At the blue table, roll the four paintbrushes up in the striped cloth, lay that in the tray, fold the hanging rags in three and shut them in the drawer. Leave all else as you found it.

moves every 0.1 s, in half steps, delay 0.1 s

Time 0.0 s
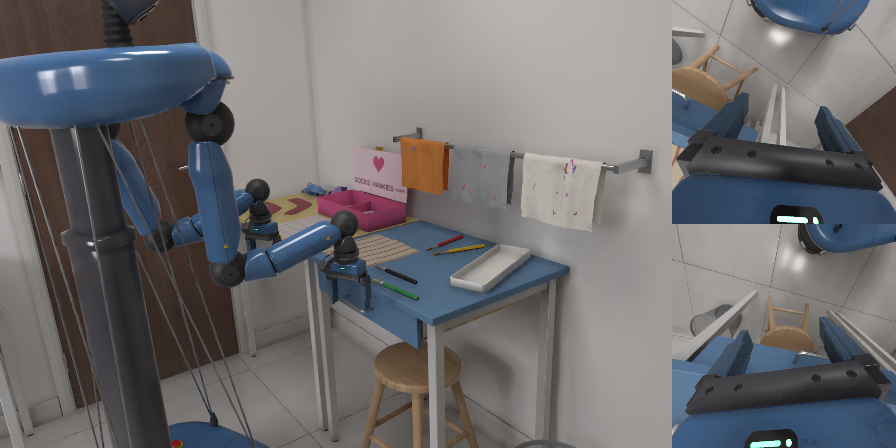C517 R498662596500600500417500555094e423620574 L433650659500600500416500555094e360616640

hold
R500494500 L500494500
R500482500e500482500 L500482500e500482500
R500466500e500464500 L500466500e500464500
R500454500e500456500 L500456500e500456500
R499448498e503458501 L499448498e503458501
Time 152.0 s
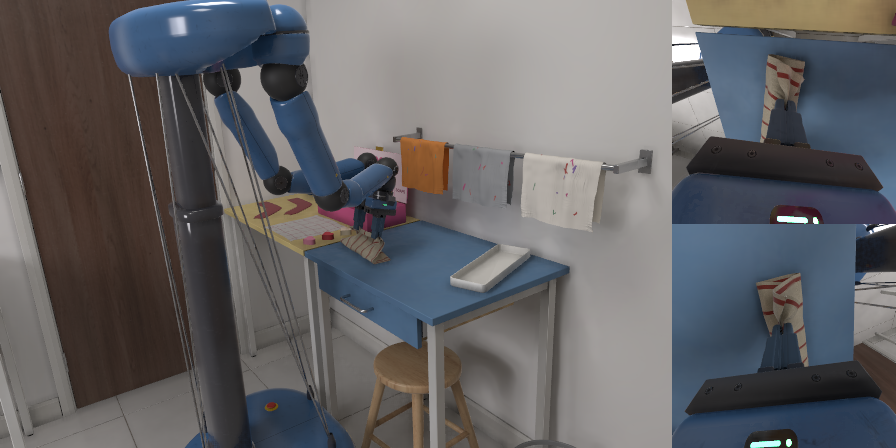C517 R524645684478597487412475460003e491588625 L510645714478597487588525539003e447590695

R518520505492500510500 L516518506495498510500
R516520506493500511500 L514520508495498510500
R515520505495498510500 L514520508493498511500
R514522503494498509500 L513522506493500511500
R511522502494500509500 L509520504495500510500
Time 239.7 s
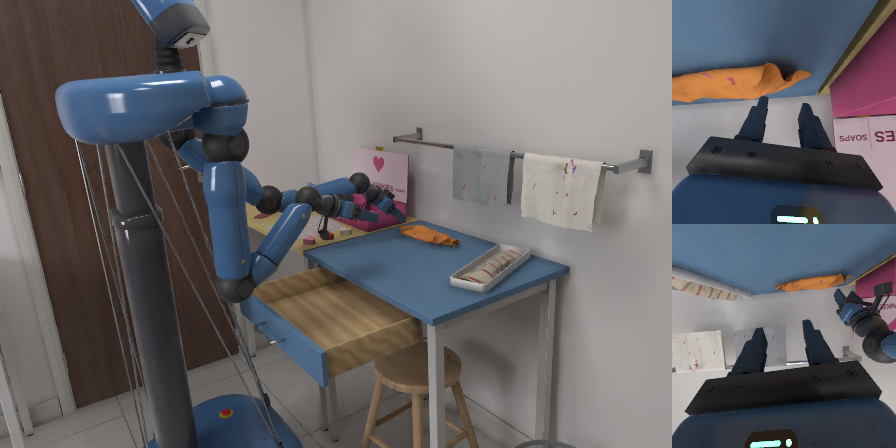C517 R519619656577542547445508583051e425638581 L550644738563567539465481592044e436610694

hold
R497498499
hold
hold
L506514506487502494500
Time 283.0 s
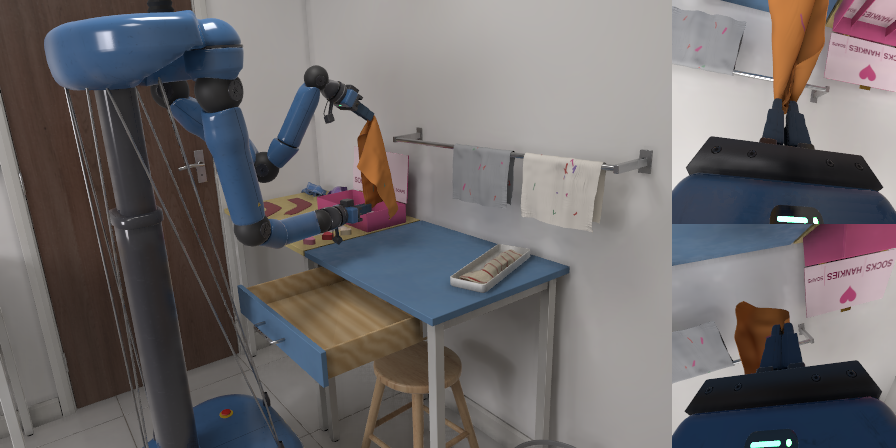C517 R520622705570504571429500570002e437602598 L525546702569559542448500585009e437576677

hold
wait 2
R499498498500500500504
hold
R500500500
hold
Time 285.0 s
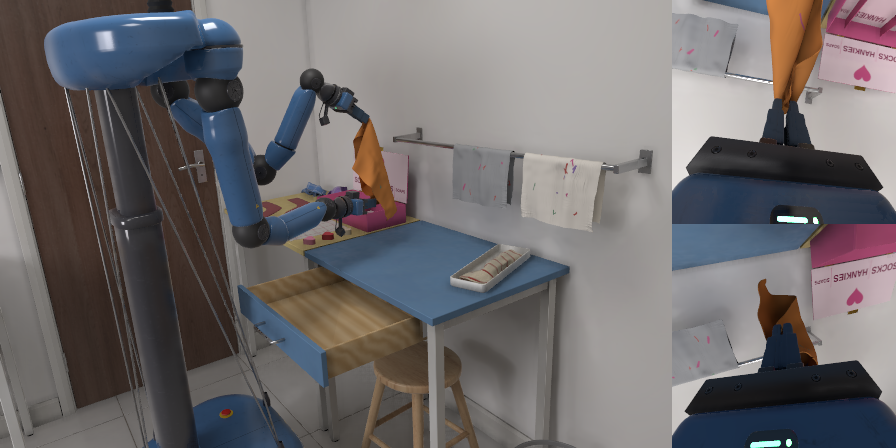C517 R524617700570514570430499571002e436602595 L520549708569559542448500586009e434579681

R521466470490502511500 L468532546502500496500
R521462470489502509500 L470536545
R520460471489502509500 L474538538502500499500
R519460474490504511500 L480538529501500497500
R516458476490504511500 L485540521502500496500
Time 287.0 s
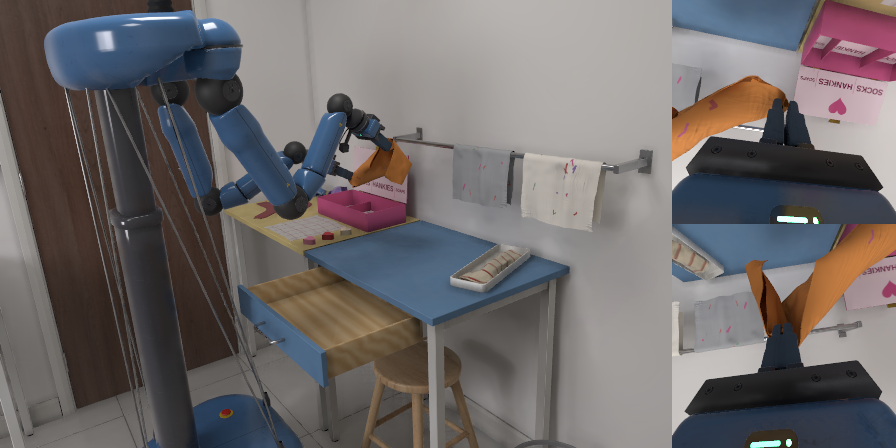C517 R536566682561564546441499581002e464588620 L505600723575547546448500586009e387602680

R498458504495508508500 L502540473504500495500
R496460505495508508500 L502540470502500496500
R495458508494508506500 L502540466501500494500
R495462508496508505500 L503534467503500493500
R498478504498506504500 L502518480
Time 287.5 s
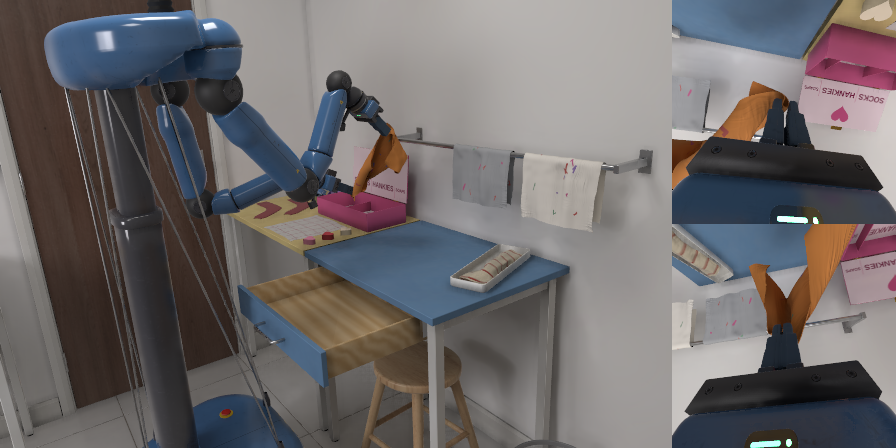C517 R536556683560570538446500584002e470581629 L506611715577542547448500586009e383603678

hold
L500500500
hold
hold
hold
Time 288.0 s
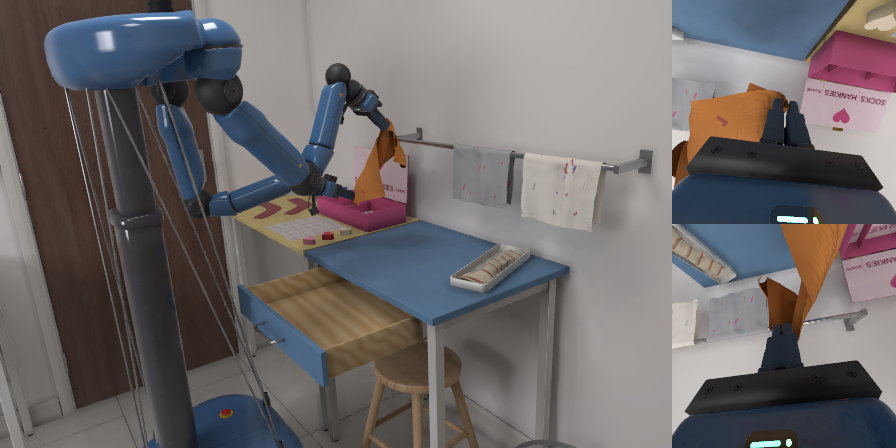C517 R535553684559572536449500586002e471578631 L506613713578541547448500586009e382603678

L500500500500500500535
hold
hold
hold
hold
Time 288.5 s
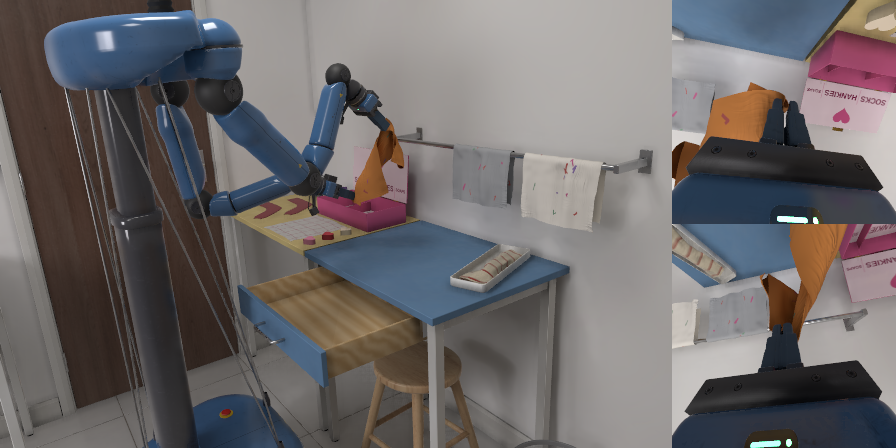C517 R535553684560572536449500586002e471578631 L506613713578541547448500586015e382603678

hold
hold
hold
hold
hold
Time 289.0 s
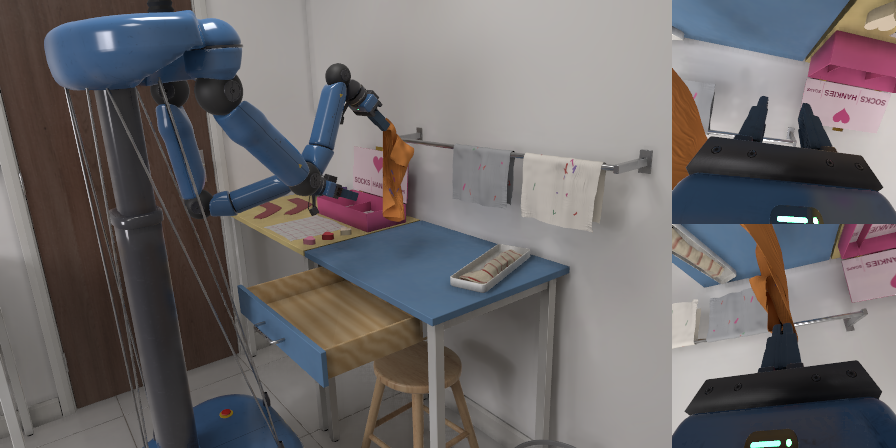C517 R535553684560572536449500586002e471578631 L506613713578541547448500586044e382603678

hold
hold
L488494481502506496500
L478488465504512491503
L473486458504514488500
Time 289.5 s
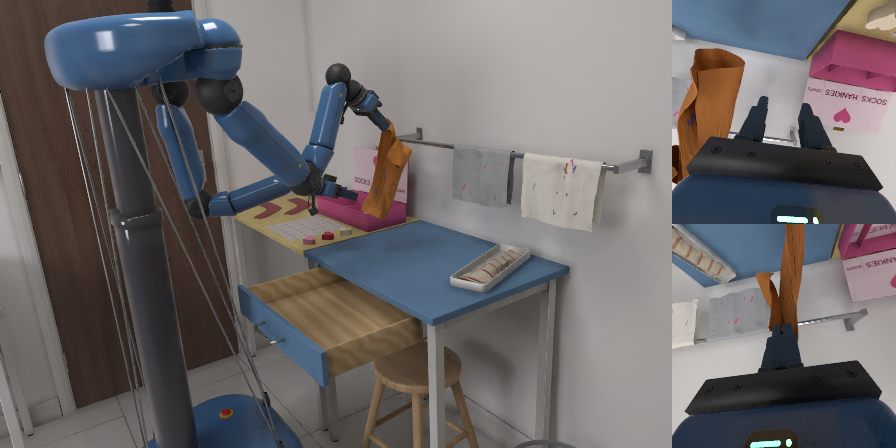C517 R536553684560572536449500586002e471578631 L505613711579540546450500586044e380603678

R497498499 L475488457506514487500
L475488457506514487500
L476488458504514488500
L478490457504514488500
L476490458504512488503
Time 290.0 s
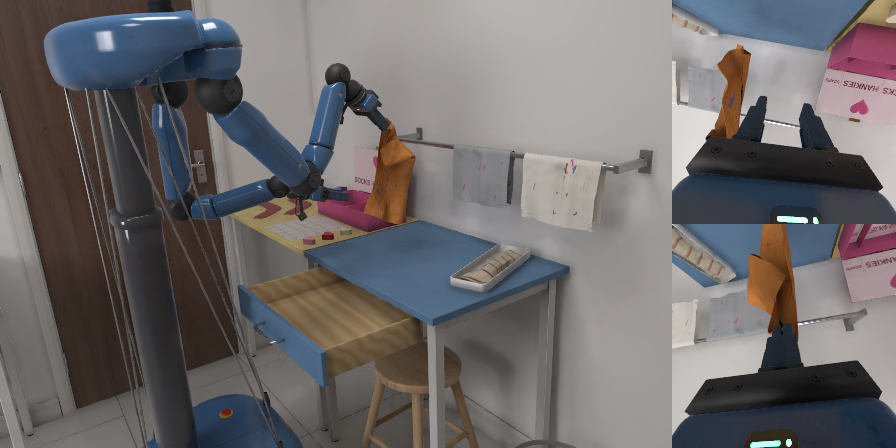C517 R535553684560572536449500586002e471578631 L498609698590527535463500593047e365603677

L475488457504512488500
L477488460505514490500
L487494475503508493500
L496498493
hold
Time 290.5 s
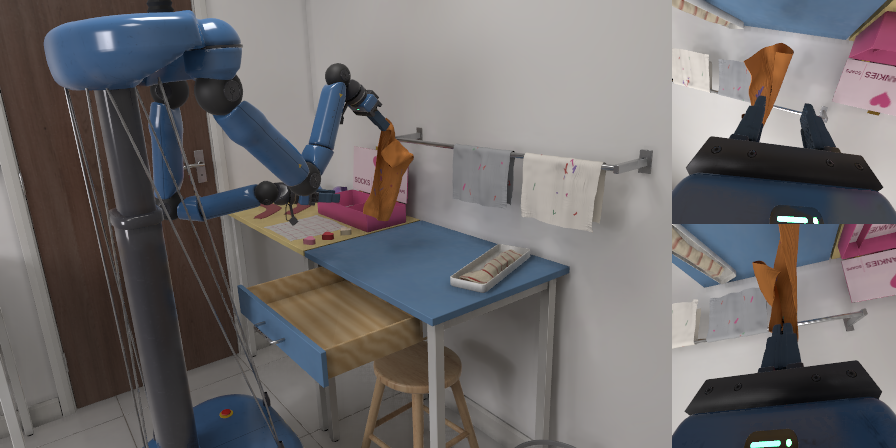C517 R535553684560572536449500586002e471578631 L493607689594518528472500596050e358602678

hold
hold
hold
hold
hold
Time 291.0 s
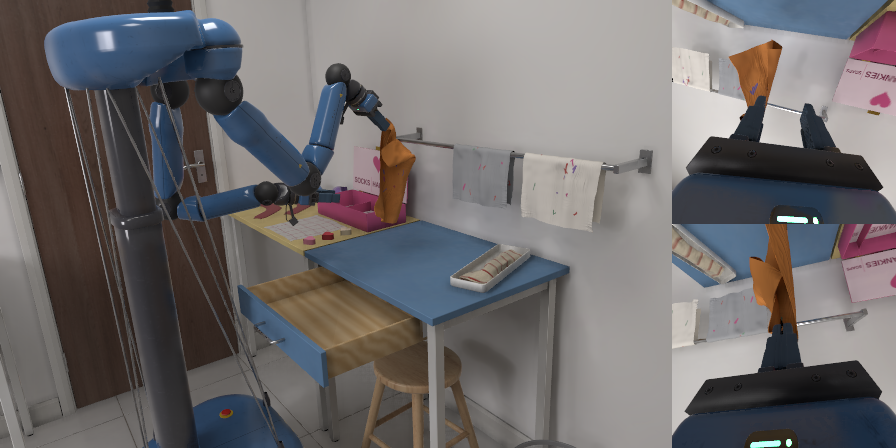C517 R535553684560572536449500586002e471578631 L493607689594518528472500596050e358602678

hold
hold
hold
hold
hold
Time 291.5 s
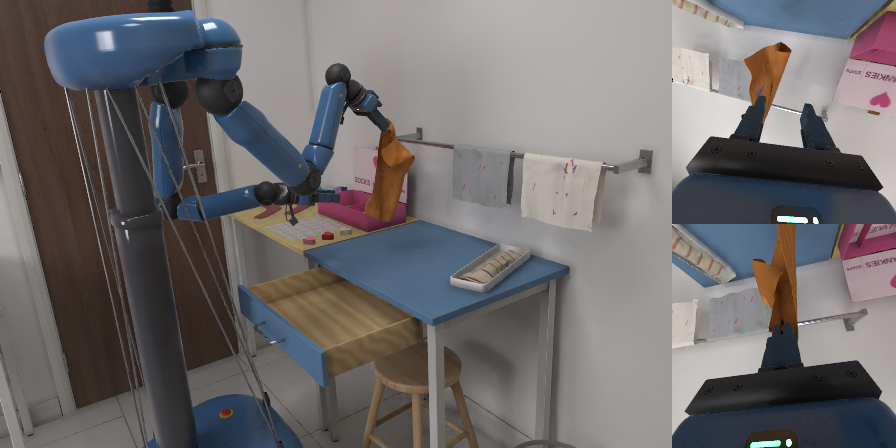C517 R535553684560572536449500586002e471578631 L493607689594518528472500596050e358602678

hold
hold
hold
hold
hold
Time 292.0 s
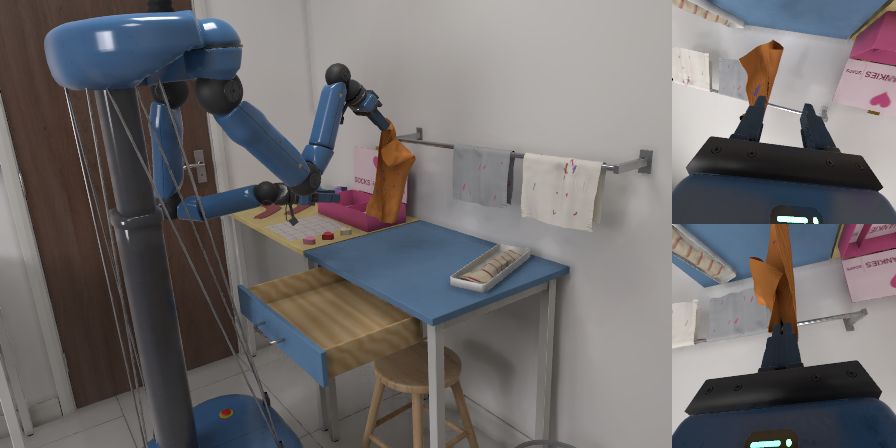C517 R535553684560572536449500586002e471578631 L493607689594518528472500596050e358602678

hold
hold
hold
hold
hold
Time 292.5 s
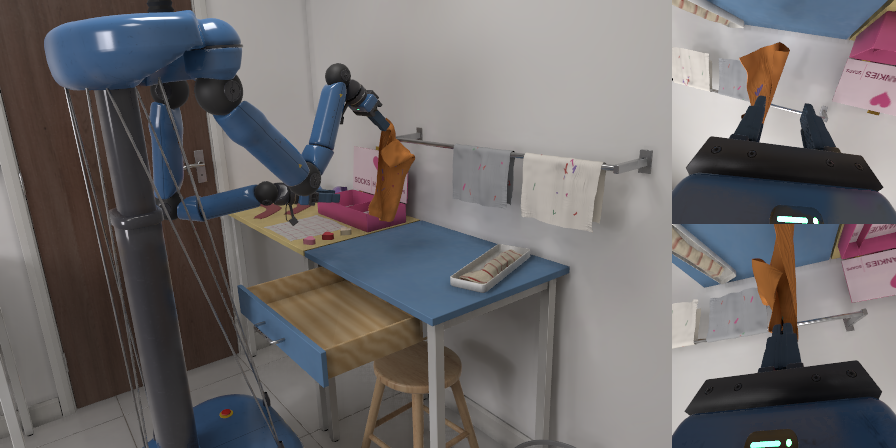C517 R535553684560572536449500586002e471578631 L493607689594518528472500596050e358602678

hold
hold
hold
hold
hold
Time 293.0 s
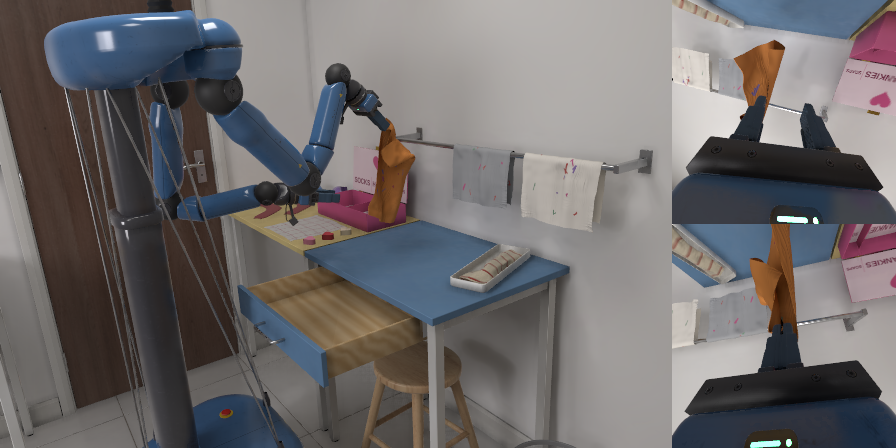C517 R535553684560572536449500586002e471578631 L493607689594518528472500596050e358602678

hold
hold
hold
hold
L502506485497502507500
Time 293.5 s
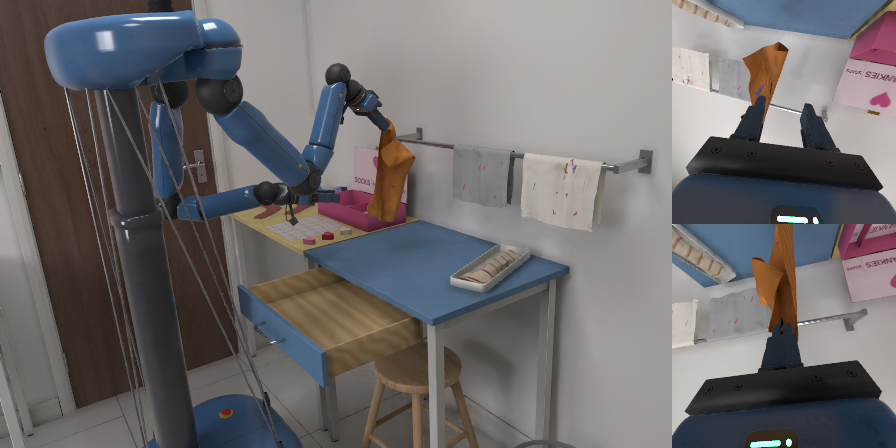C517 R535553684560572536449500586002e471578631 L493607689594518528472500596050e358602678

L506512468497502514503
L509512466498500515500
L513510468495500515504
L516510469494500513500
L517510470496500512500
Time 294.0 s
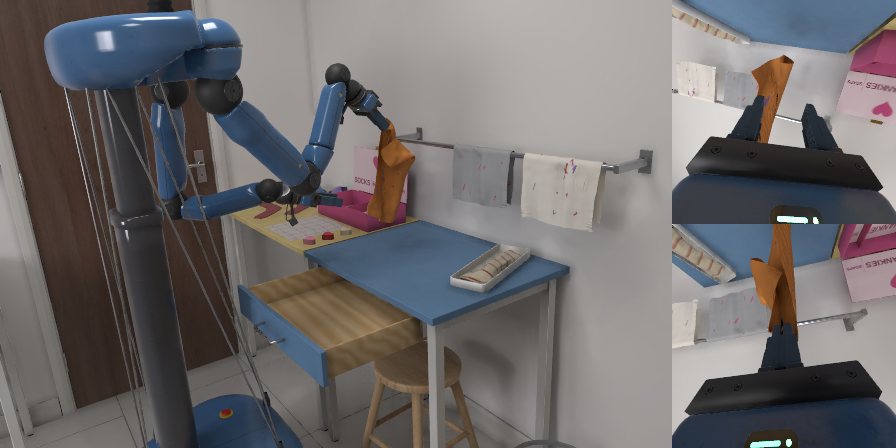C517 R535553684560572536449500586002e471578631 L495609682592528526472500596054e363603679

L521508473498500511500
L526508477498500511500
L532508480498500511500
L540506484498498508500
L546506487498498508500
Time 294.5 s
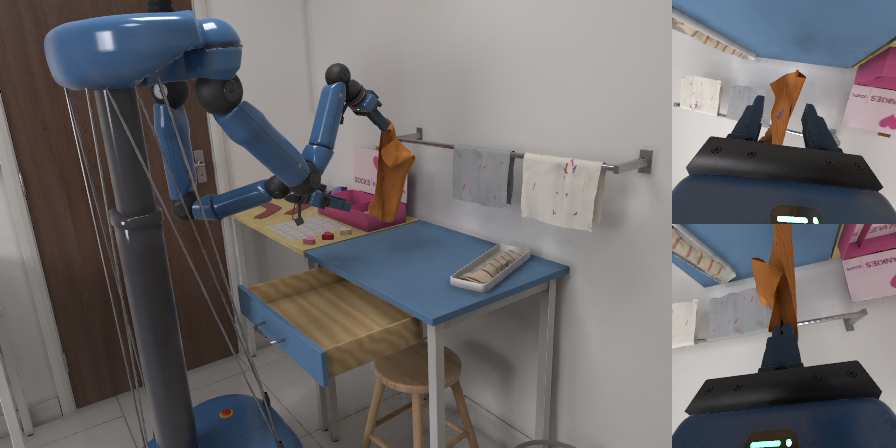C517 R535553684560572536449500586002e471578631 L503612675588540526472500596054e376603676

L546504490498498508500
L528500496
L509500499
hold
hold
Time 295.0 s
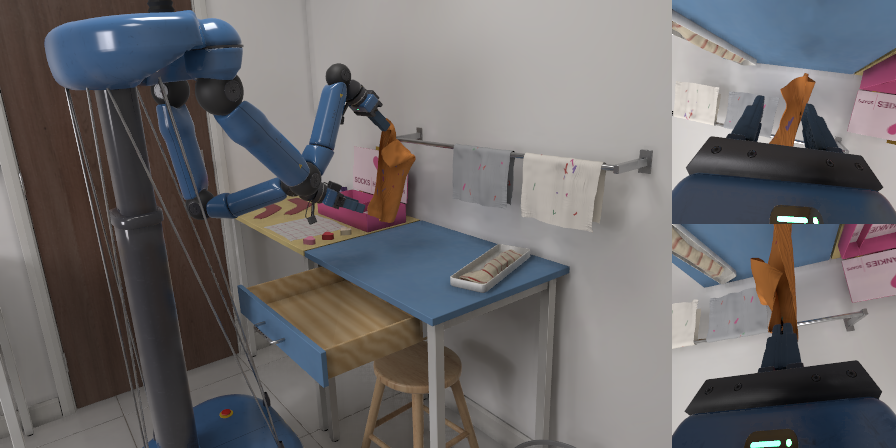C517 R536553684560572536449500586002e471578631 L511613673586544527470500596054e384602675

hold
hold
hold
hold
hold
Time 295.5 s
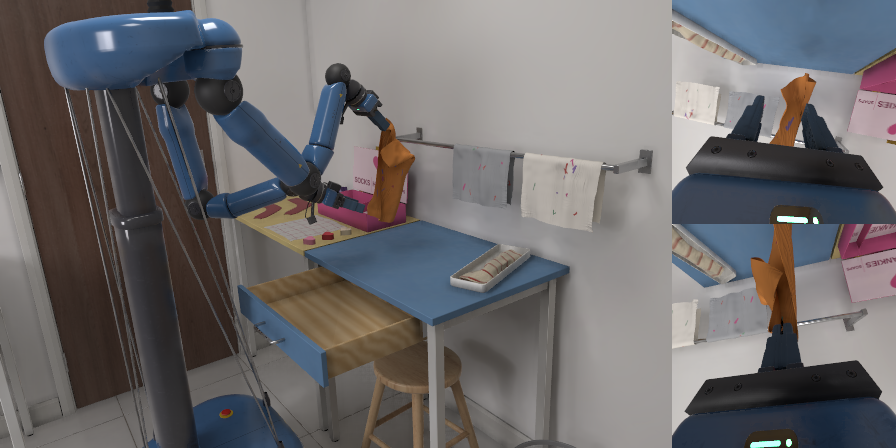C517 R535553684560572536449500586002e471578631 L511613673586544527471500596054e384602675

hold
hold
hold
hold
hold
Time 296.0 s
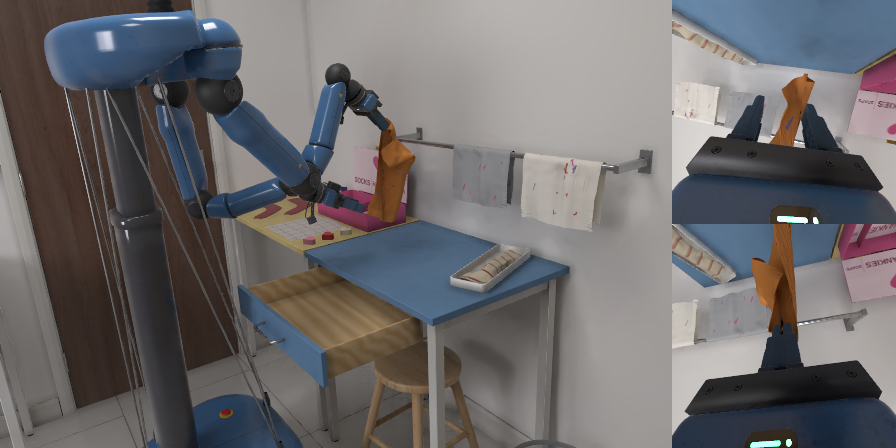C517 R535553684560572536449500586002e471578631 L511613673586544527471500596054e384602675

hold
hold
L508506505498500501500
L515512509498498504497
L519514512499498506500
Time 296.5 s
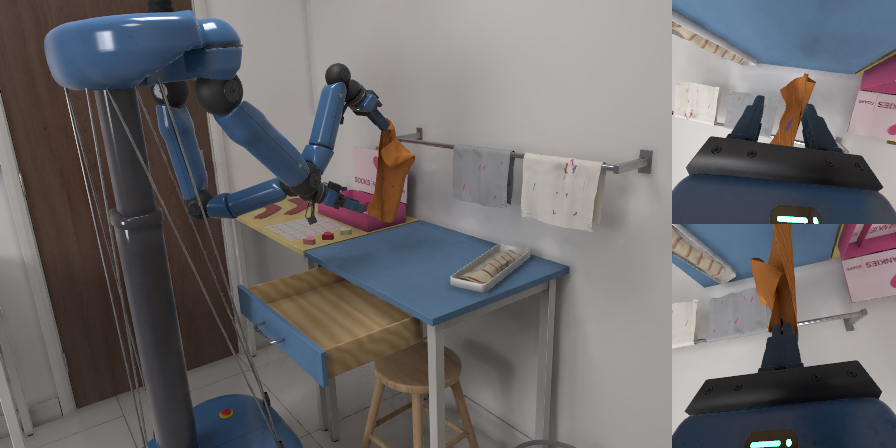C517 R535553684560572536449500586002e471578631 L512614674586544526470501596054e386602674

L521512510499498506500
L521512510498498504500
L519512512498498504500
L518512510500496504500
L517512508500496504500
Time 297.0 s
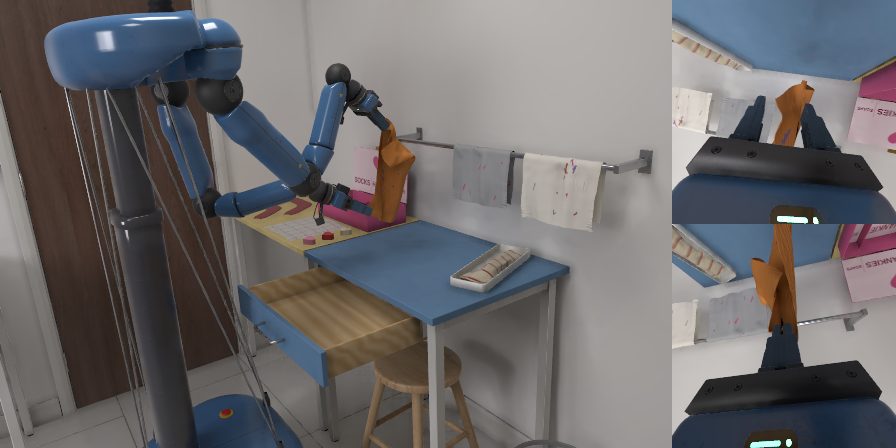C517 R535553684560572536449500586002e471578631 L517617677583548527469501595051e391601674

L510506505
hold
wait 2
L500500500500500500494
L500500500
hold
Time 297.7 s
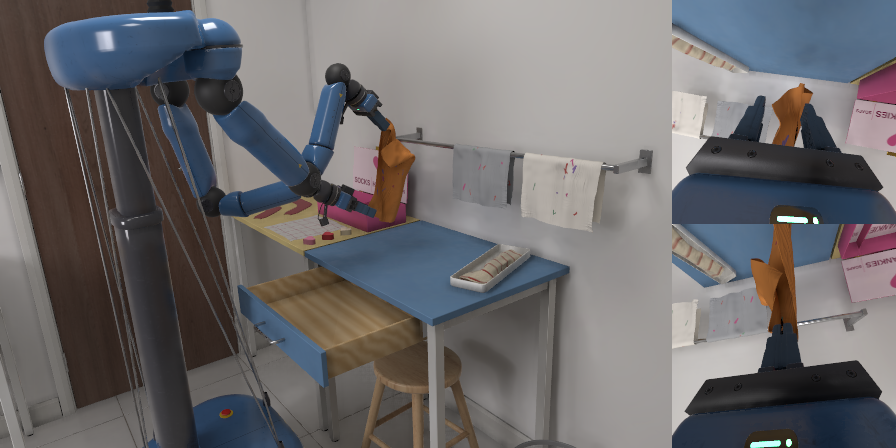C517 R535553684560572536449500586002e471578631 L520619678582550529467500594051e393601674

hold
L500500500500500500494
hold
L500498500500500500494
hold
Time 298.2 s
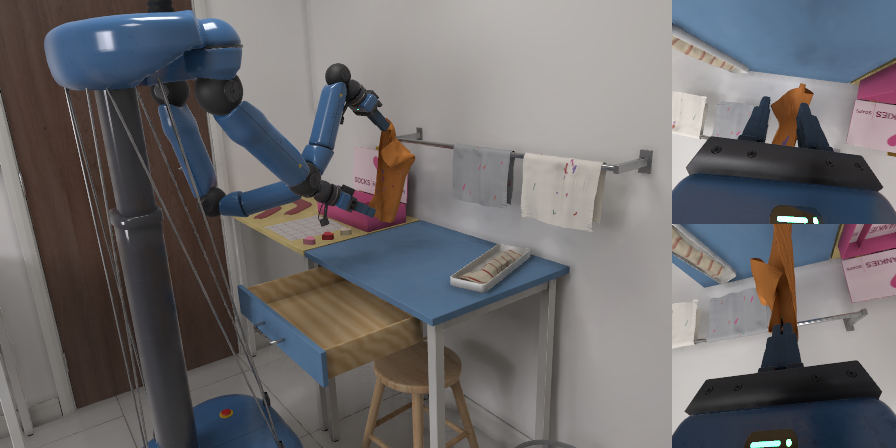C517 R535553684560572536449500586002e471578631 L520619678582550529467500594033e394601674

L500498500500500500494
hold
L499500498500500500494
hold
L498500501500500500494
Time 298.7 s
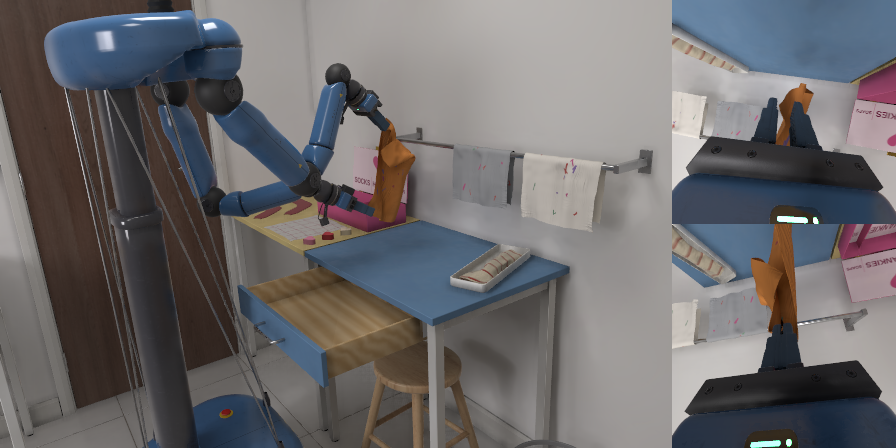C517 R535553684560572536449500586002e471578631 L520619678582550529467500594021e394601674

hold
L500500500500500500495
hold
L500498500500500500497
hold
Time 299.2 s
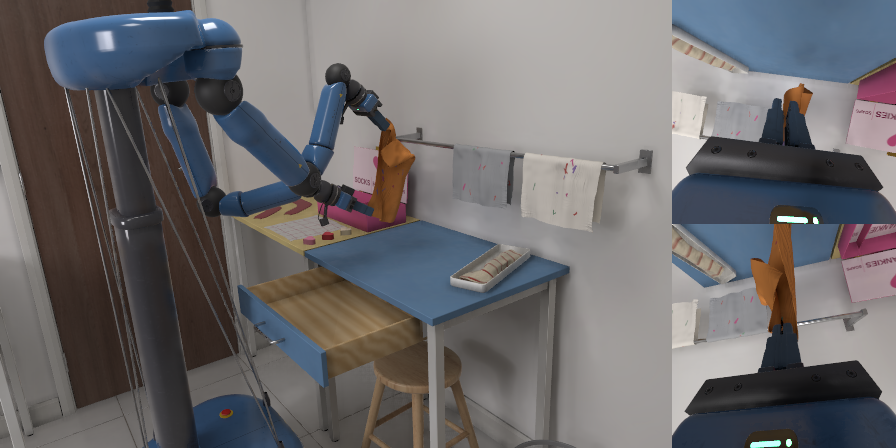C517 R535553684560572536449500586002e471578631 L520619678582550529467500594004e393601674

L500498500500500500497
hold
L499500498
hold
hold
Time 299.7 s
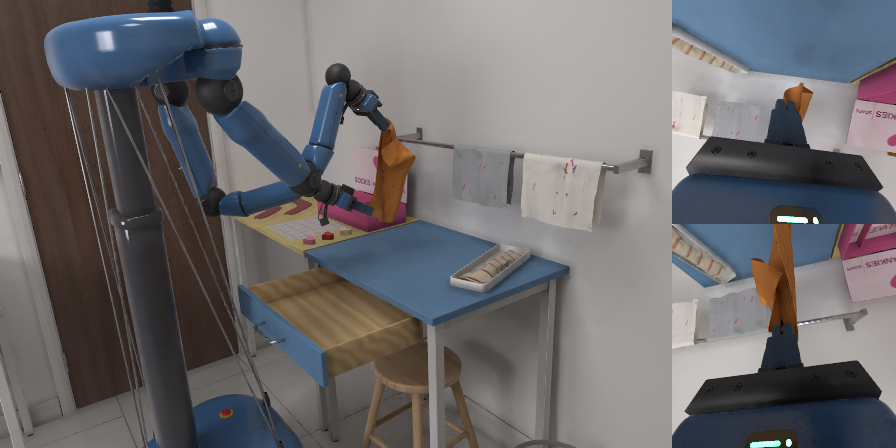C517 R535553684560572536449500586002e471578631 L520619678582550529467500594002e393601674

L500500500500500500504
hold
hold
hold
hold
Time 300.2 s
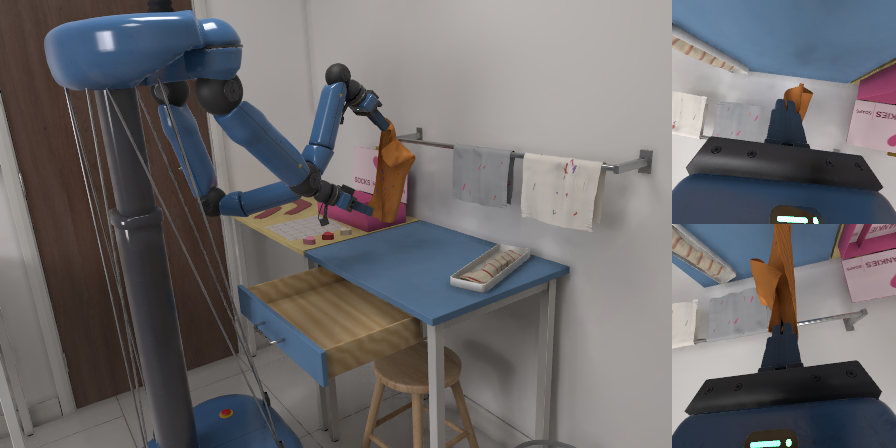C517 R535553684560572536449500586002e471578631 L520619678582550529467500594002e394601674

hold
hold
R507500489493496497500 L501496516507506503500
R514502477486490492500 L501492532514512508500
R516504473485490491500 L500490538517514508500
R516506473485490491500 L503488538517514508500
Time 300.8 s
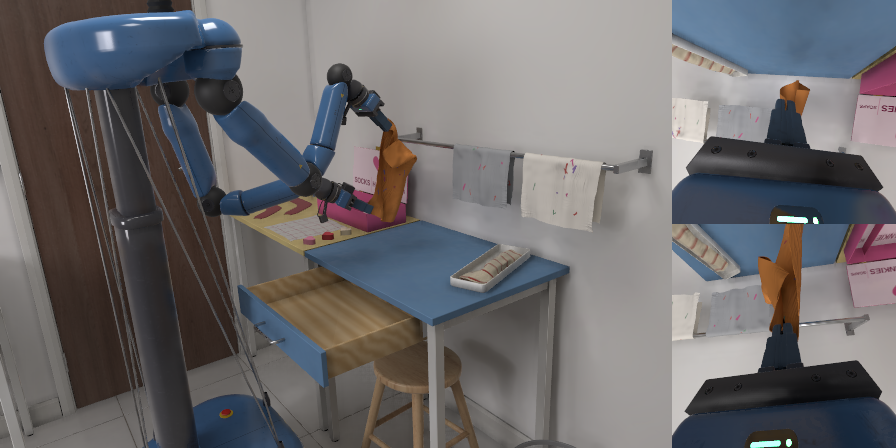C517 R537554681560572534445507583002e472579630 L520618683582551527473492596002e394601675

R516506473485490491500 L505488537517516508500
R513506473485490491500 L507486533519516507500
R513508473485490491500 L509486532519516507500
R514510474485490491500 L510486534519516507500
R516512476485490491500 L511484533517518508500
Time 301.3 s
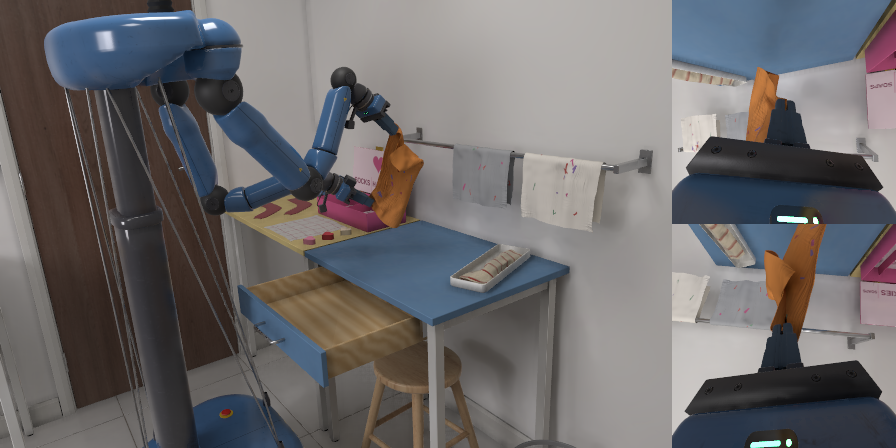C517 R542556673564571530438526574002e472581625 L522614694581553523491473596002e396600678

R514512474485490491500 L512484530517518508500
R514514474485490491500 L514484529519518507500
R513514475485490491500 L515484528520518509500
R513514475485490491500 L517484527520520509500
R513518475484490494500 L520480528520522509500
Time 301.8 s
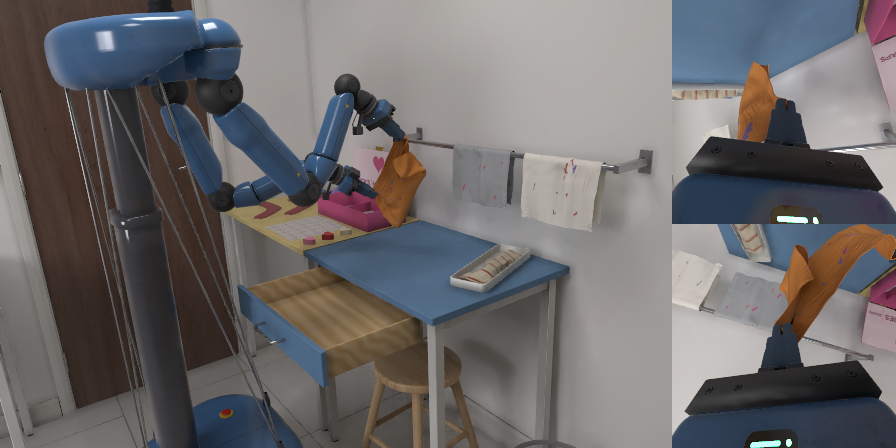C517 R546560666568569526434541562002e471585621 L526610702581556518511456589002e402598681

R512522474482492495500 L520480528521522510500
R513526473481492496500 L523478528521522510500
R511528472481490496500 L525476529521522510500
R511528472479490497500 L525474529521524510500
R509532473479492497500 L527472528521526510500
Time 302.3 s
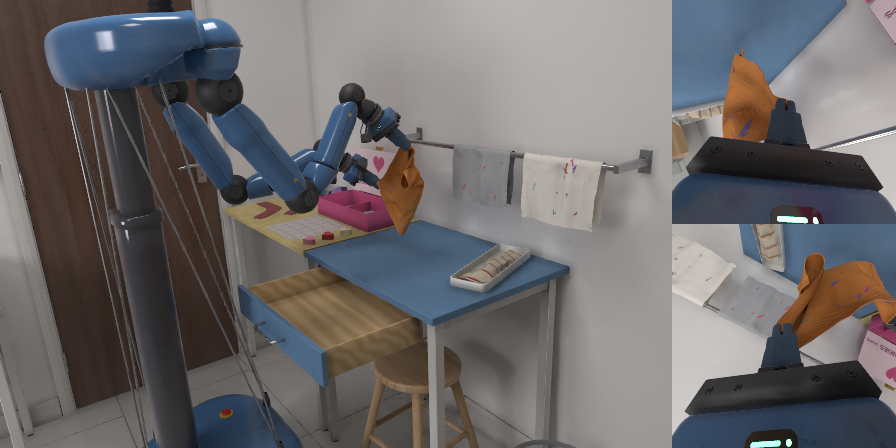C517 R550567659568570520431553549002e470587617 L532605710578561513532443576002e411594685

R509532473479494497500 L527474528521524510500
R508530476480492498500 L528476525520524509500
R508530479480492498500 L527476523520524509500
R506528480483494499500 L527476521520524509500
R504526481483494499500 L526478519519522507500
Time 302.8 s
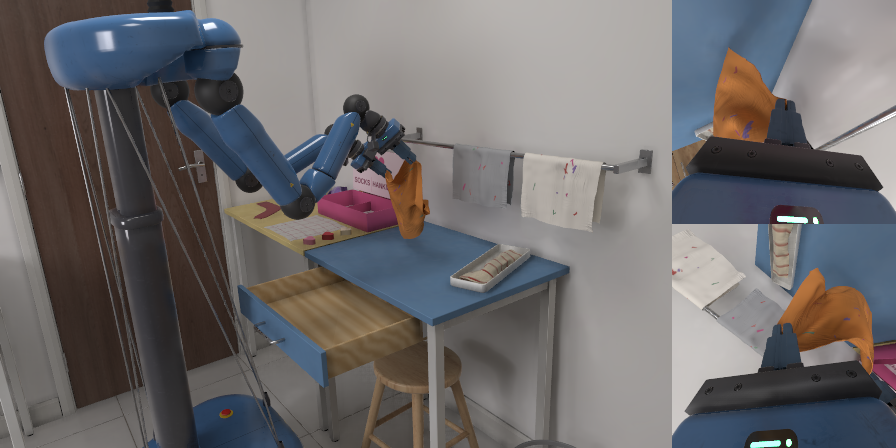C517 R552576653569572511429563532002e467590613 L540598717574567507553435554002e423587691

R504522483483492499500 L524482516517522508500
R503520486486492500500 L526482514516522506500
R504520488487494501500 L525482513518520505500
R504520488487494501500 L525484510518520505500
R502518489487494501500 L527484509515522505500
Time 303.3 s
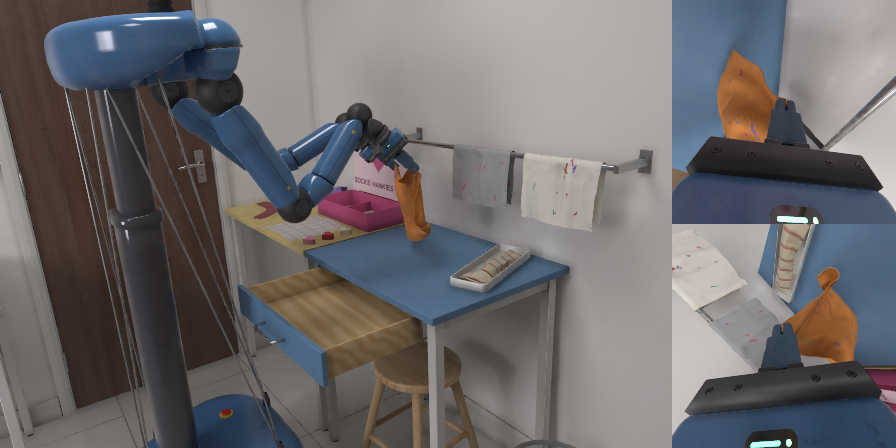C517 R554583648568573505427567517002e464592610 L548593722570571503568432527002e434576697

R501516490487494501500 L527484509515522505500
R502514492487494501500 L524486508514520503500
R502514492488494500500 L525488506514520503500
R500514493489496502500 L524488504514520503500
R500514496489496502500 L523488502513518501500
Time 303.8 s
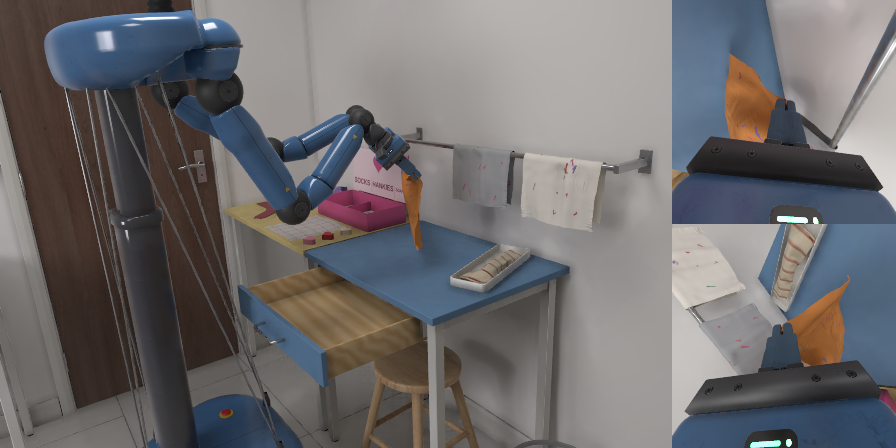C517 R554587646567574500426567505002e463593610 L555589724567574499574433504002e442566700

R499508498 L513492501508510502500
hold
R499498498 L500498500
hold
hold
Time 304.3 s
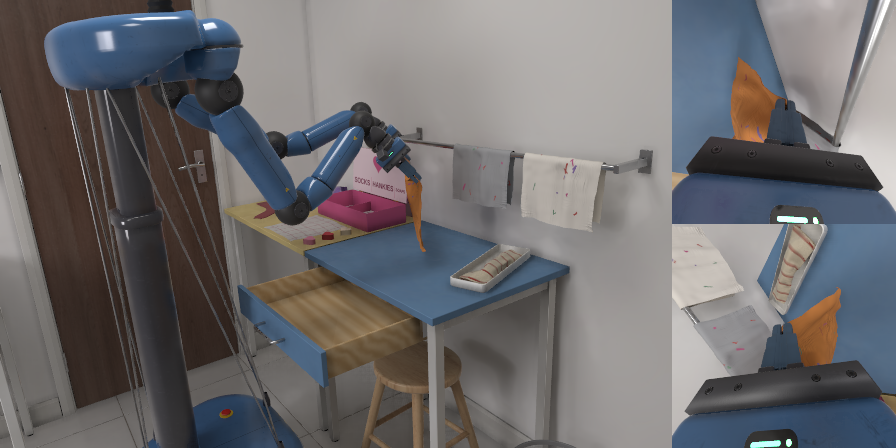C517 R554588645567574498426567502002e463593609 L557588724567575498575433498002e444563701

R500500500498500501500
hold
hold
hold
hold
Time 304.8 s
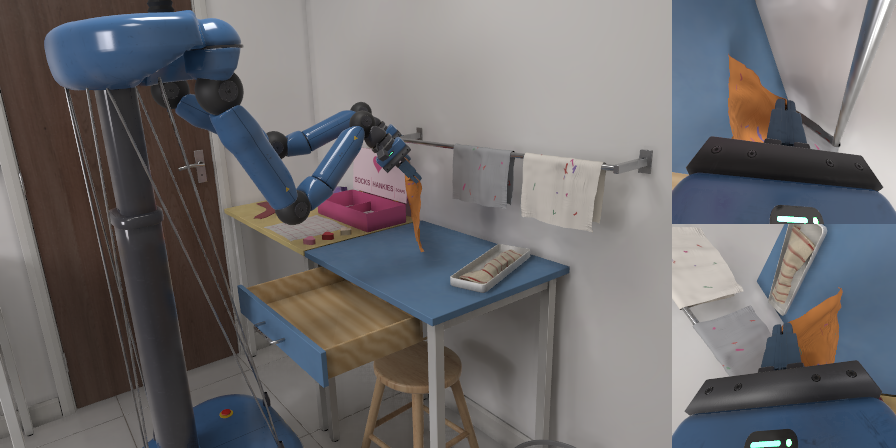C517 R555589645567575498425567502002e463593610 L557588724567575498575433498002e444563701

hold
hold
hold
hold
hold
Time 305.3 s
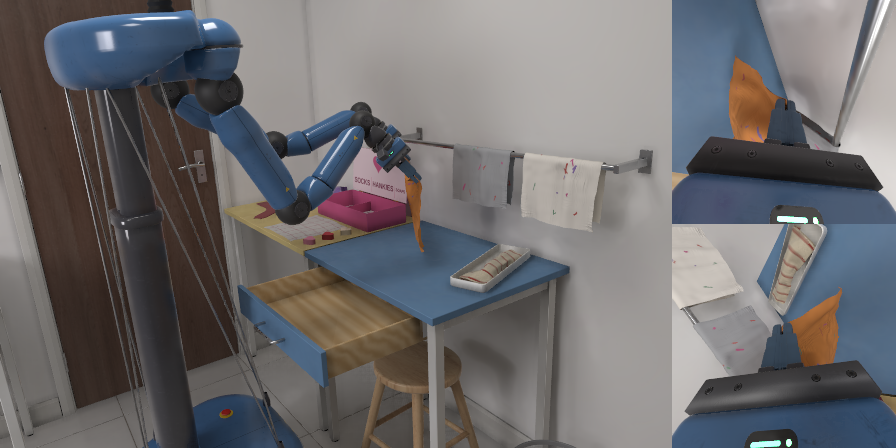C517 R555588645567575498425567502002e463593610 L557588724567575498575433498002e444563701

hold
R527508483501500497500 L528510485501502497500
R555518467 L557520474500502496500
R560524464501500497500 L559522470
R551524468500500496500 L550524471501500497500
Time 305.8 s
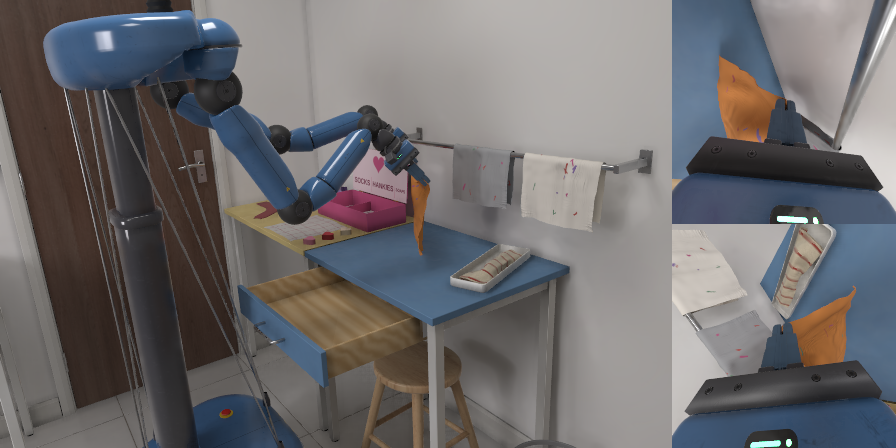C517 R564592640568574498426568502002e466592607 L566592720568574497573432498002e450555699

R535524473 L537524476500500496500
R522522479 L527522483
R515520486499500498500 L517520489
R507522493 L507522493
R495526496 L495526496
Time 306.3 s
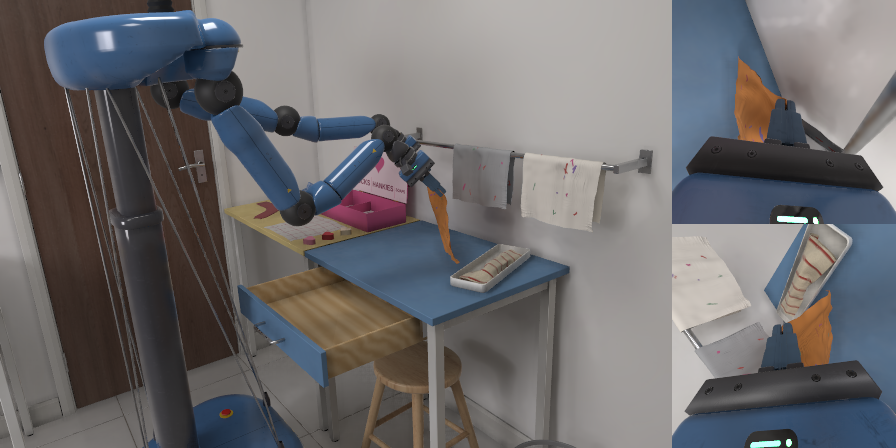C517 R571598635569572498428569502002e467592605 L573598716569572497572431498002e455544698

R485528498 L483526499
R472526501 L472528501
R466522503 L468524501501500497500
R463520502 L463520502
R463518502 L463516502501500502500
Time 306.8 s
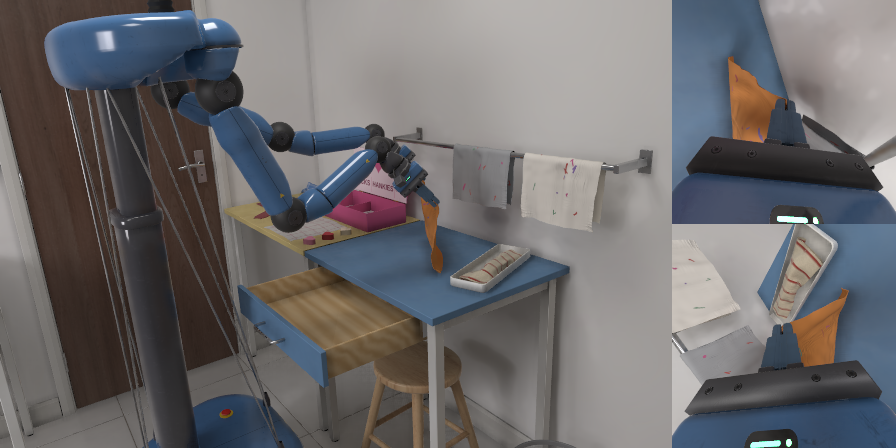C517 R563606635569572498428569502002e459596602 L566606716570572498571430498002e448560697

R463514502501500502500 L463514502
R463514502500500504500 L463516502499500503500
R463516502500500504500 L461518501500500504500
R461516501500500504500 L461516501500500504500
R461520501 L463520502499500503500
